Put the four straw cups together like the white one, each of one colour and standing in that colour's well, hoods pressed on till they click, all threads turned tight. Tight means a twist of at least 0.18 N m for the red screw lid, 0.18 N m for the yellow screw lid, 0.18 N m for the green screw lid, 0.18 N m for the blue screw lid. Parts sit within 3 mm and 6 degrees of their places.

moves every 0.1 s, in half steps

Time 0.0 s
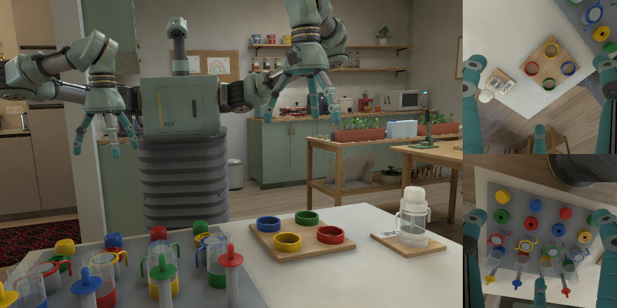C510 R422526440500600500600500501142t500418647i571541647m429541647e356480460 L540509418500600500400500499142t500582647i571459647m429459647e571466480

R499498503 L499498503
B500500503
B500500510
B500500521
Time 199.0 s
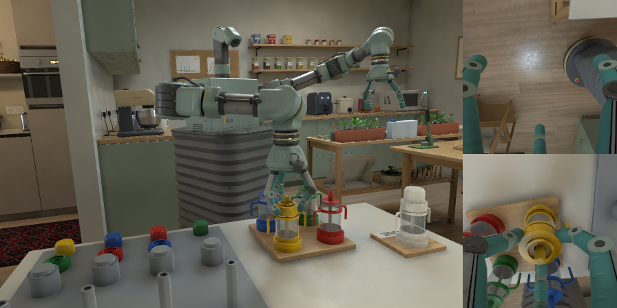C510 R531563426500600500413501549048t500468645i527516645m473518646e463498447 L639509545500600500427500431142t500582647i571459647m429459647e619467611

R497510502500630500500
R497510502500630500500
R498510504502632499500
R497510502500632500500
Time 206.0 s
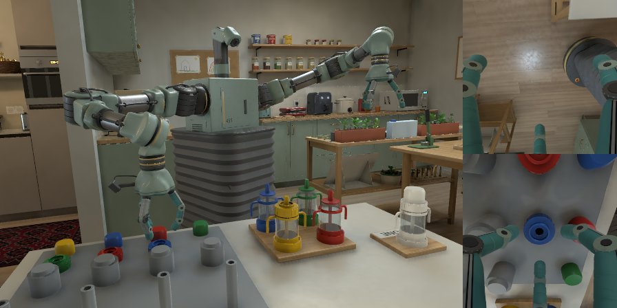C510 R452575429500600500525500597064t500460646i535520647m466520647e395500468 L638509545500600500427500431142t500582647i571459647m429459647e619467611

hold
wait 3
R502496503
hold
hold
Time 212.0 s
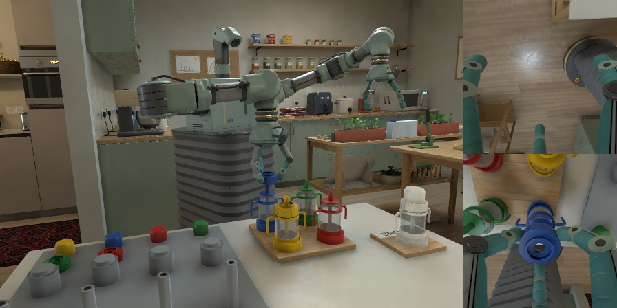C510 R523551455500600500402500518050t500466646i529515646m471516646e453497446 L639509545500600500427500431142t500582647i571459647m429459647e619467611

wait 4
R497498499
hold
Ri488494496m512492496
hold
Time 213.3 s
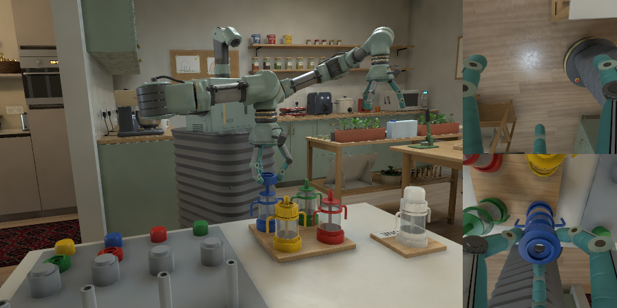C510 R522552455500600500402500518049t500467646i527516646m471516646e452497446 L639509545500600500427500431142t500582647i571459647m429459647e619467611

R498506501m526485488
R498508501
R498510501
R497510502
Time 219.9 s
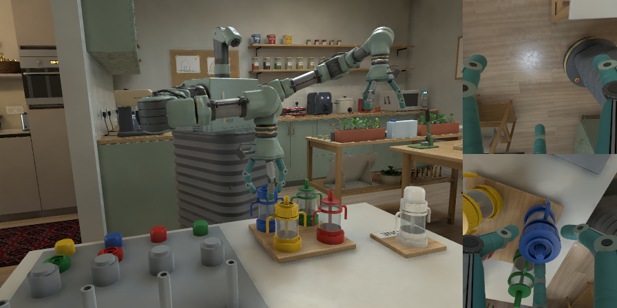C510 R522561455500600500483500598063t500460646i535520646m466520646e452505447 L639509545500600500427500431142t500582647i571459647m429459647e619467611

R498498501500372500500
R498496501500374500500
R498496501500374500500
R498498501500374500500
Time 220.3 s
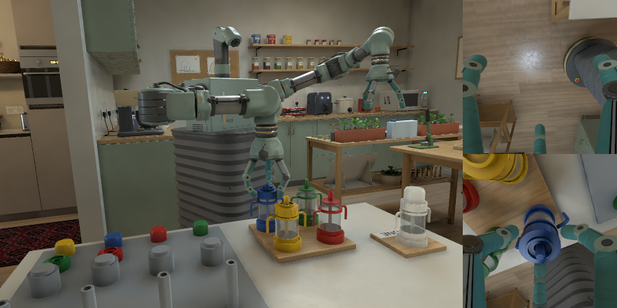C510 R522561455500600500425500566063t500460646i535520646m466520646e452500446 L639509545500600500427500431142t500582647i571459647m429459647e619467611

R499498503500372500500
R498498501500372500500
R498496501500372500500
R497498502500374500500
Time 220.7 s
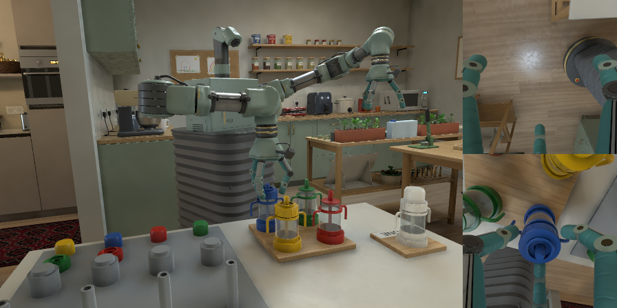C510 R522561455500600500401500484063t500460646i535520646m466520646e453496446 L639509545500600500427500431142t500582647i571459647m429459647e619467611

R498498501500374500500
R498498501500374500500
R498496501500372500500
R498496501500372500500
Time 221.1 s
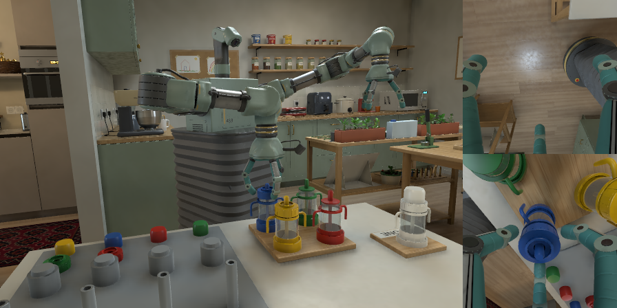C510 R522561455500600500440500420063t500460646i535520646m466520646e453492446 L639509545500600500427500431142t500582647i571459647m429459647e619467611

R499498503500372500500
R499498503500374500500
R498498501500380500500
R498496501500416500500
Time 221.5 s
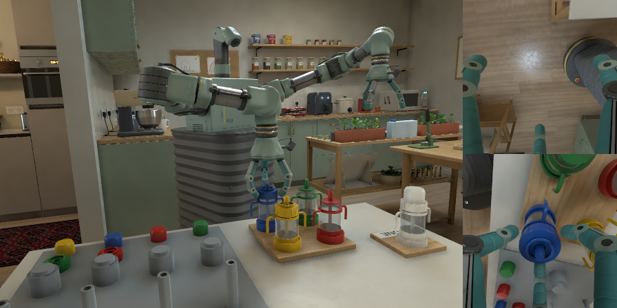C510 R523561455500600500512500401063t500460646i535520646m466520646e454488447 L639509545500600500427500431142t500582647i571459647m429459647e619467611

hold
R498498501
hold
R497498502500500500500
Rt500504500i497498500m503498500
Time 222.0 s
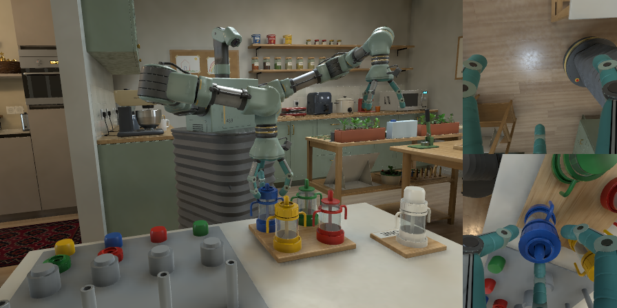C510 R522561455500600500522500402063t500460646i535520646m466519646e454487447 L639509545500600500427500431142t500582647i571459647m429459647e619467611

Rt500512500i490495500m510494500
R498498501i490495500m509495500
Rt500505499i493496499m507496498
Rt500511495i484491494m516491493
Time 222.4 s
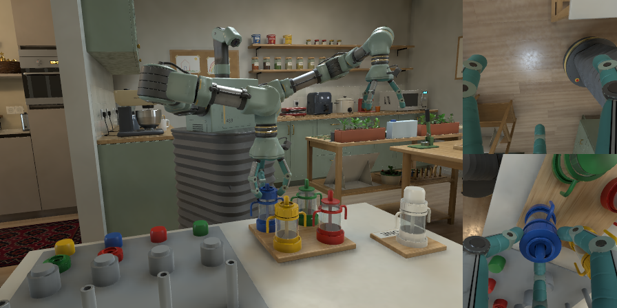C510 R522561455500600500522500402051t500467647i530517647m471516647e454487447 L639509545500600500427500431142t500582647i571459647m429459647e619467611

Rt500519492i475485488m526485487
R498500501t500520492i474485487m526485487
R498506504
R496514505500508500500i474486488
R496514505500544500500m526486488
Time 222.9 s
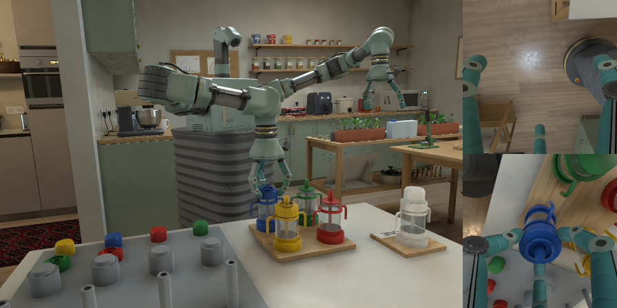C510 R522562455500600499521499402049t500468646i529516646m472516646e454488447 L639509545500600500427500431142t500582647i571459647m429459647e619467611

R497512502500586500500
R497512502501618502500
R497512502503630501500
R497512502502632499500
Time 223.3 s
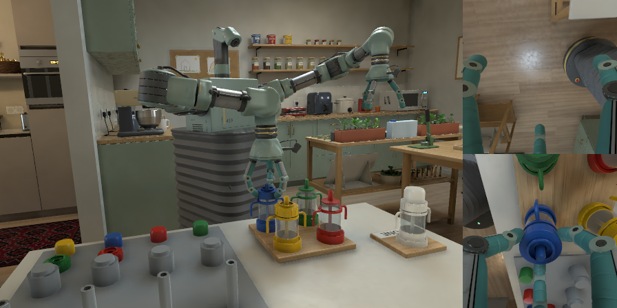C510 R522562455500600499472499404049t500469645i529516646m472516646e454491446 L639509545500600500427500431142t500582647i571459647m429459647e619467611

R497512502500634500500
R497512502500632500500
R497510502501632502500
R496510500500632500500
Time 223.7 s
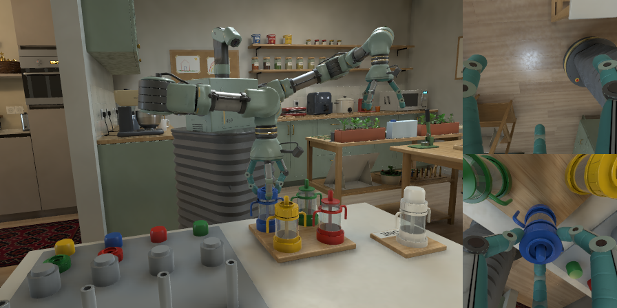C510 R523562455500600499407500462049t500468646i529516646m472516646e453495446 L639509545500600500427500431142t500582647i571459647m429459647e619467611

R494510501500634500500
R495510503500634500500
R495510503502632499500
R497510502502632499500
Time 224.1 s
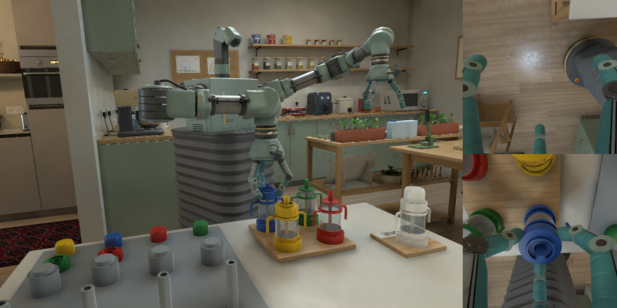C510 R523562455500600499408501540049t500468646i529516646m472516646e452499446 L639509545500600500427500431142t500582647i571459647m429459647e619467611

R495510503502632499500
R495510503501632502500
R495510503501632502500
R495508503501632502500i473488488m525486489
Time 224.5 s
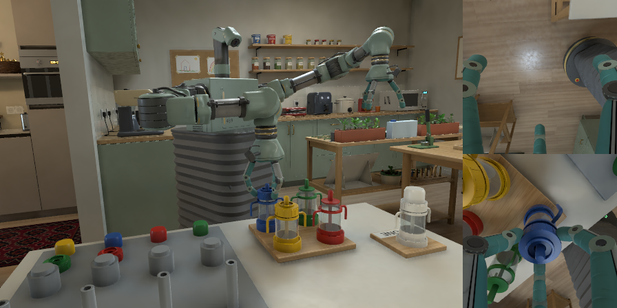C510 R523562455500600499464501593049t500468646i529516646m472515646e452504447 L639509545500600500427500431142t500582647i571459647m429459647e619467611

R495508503500632500500
R495508503500632500500
R495508503500632500500
R498508504503634501500
